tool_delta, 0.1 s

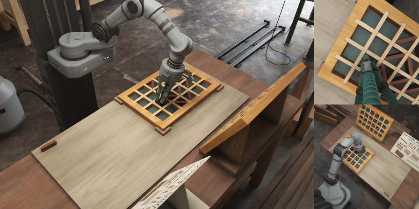R 22 901 984, -27 96 -1, -49 -13 86, 15. Base. Camera 963, 0 69 72, 100 -1 0

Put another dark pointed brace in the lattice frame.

R498499504498503499494 B500500500
